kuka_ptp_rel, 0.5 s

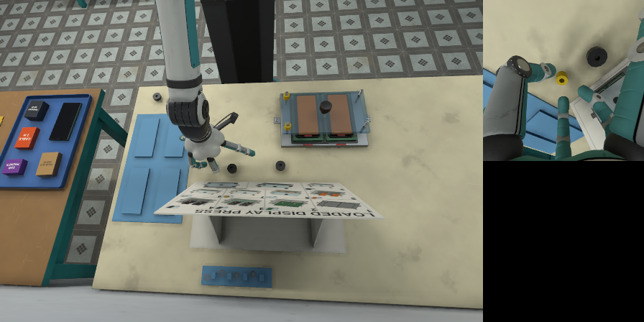R joints 5 50 94 0 36 10, 624 -49 49, 0 0 -100, 97 -26 0, 44, tips 0 -30 146, 113 -36 129, 18 24 146, -18 24 146, -110 -35 132. Torso joints 780. Base. Camera 928 114 739, -39 -10 -92, -3 99 -10

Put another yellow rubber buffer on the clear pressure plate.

PTP_REL {A1 0.95, A2 1.41, A3 -1.50, A4 0.14, A5 0.19, A6 -0.90}
GRIP(44.0)
SET_little({little_x -0.6, little_y -0.1, little_z -0.5})
